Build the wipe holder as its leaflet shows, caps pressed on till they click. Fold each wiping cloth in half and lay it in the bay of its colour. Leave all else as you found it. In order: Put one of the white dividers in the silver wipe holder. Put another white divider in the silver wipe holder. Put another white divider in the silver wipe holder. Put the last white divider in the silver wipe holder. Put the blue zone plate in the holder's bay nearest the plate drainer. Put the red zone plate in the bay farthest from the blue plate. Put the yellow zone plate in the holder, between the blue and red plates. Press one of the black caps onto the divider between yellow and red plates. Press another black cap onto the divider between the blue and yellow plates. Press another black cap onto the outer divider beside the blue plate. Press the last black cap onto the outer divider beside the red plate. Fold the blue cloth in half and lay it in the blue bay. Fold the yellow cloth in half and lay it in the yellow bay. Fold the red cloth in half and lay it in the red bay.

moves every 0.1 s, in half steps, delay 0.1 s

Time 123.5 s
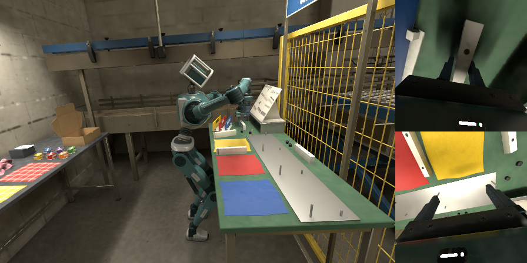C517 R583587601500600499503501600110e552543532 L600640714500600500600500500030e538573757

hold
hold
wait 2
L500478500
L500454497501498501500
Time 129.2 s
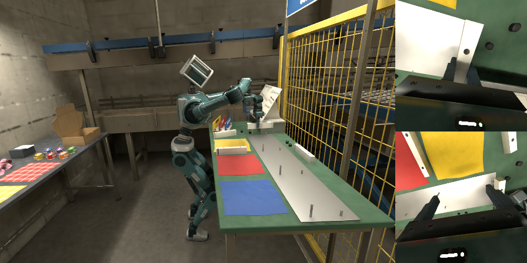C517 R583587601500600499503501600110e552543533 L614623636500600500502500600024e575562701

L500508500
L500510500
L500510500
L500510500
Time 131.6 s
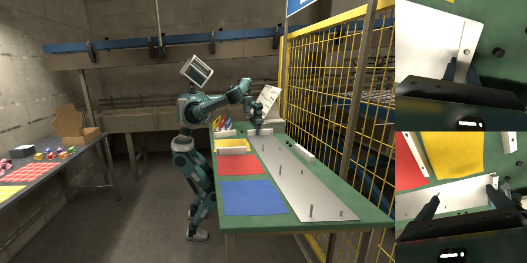C517 R583587601500600499503501600110e552543533 L614638636500600500502500600024e575570700

L500510500
L500506500
L500506500
hold
L500500500
hold
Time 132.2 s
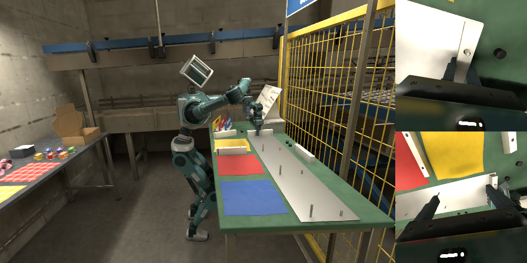C517 R583587601500600499503501600110e552543533 L614639636500600500502500600024e575571700

hold
hold
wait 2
L500500500499502501518
hold
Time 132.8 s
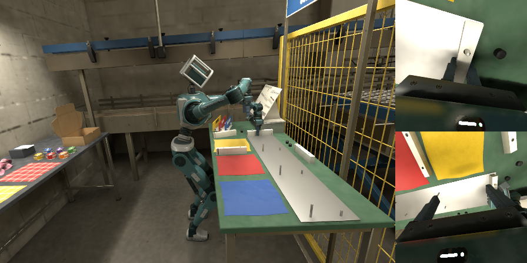C517 R583587601500600499503501600110e552543532 L614639636500600500502500600025e575571700

hold
hold
L500492500
L500472500
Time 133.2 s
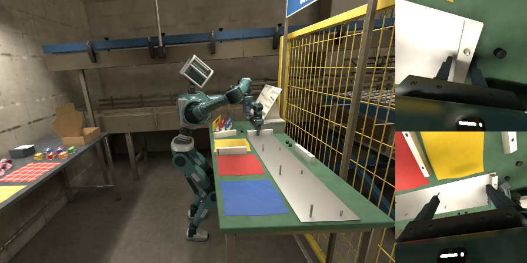C517 R583587601500600499503501600110e552543532 L614639636500600500503500600042e575571700

L497448503
L492424506500504500500
L479414516500510500500
L462422532500520500500e486454545
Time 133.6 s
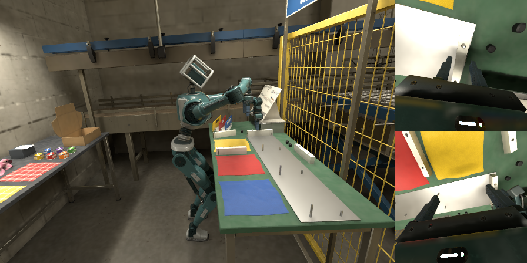C517 R583587601500600499503501600110e552543532 L612625637500600499505501600042e575566702

L446438545500530500500
L442454552500534503500
L445468555500536503500
L452480559501536501500
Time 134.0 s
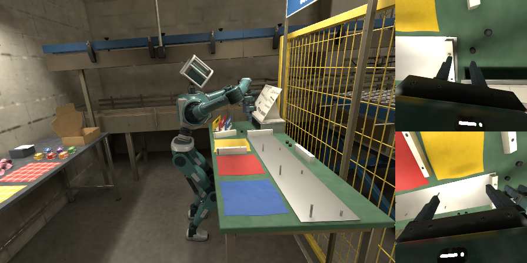C517 R583587601500600499503501600110e552543532 L601612647500600499528501596042e571558715

L457488562501536501500
L462494561500536503500
L465496561499536501500e463502562
L466498562499536501500e460502559
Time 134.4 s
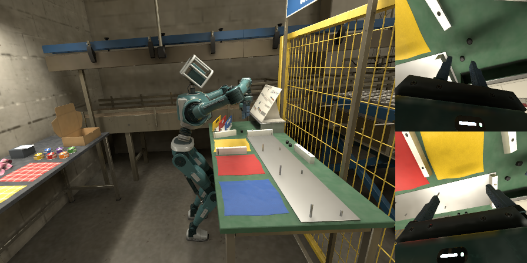C517 R583587601500600499503501600110e552543532 L592610661500600500553500585042e564558729

L466496562501536501500
L466496562501536501500
L465496561500536500500
L465496561499536501500
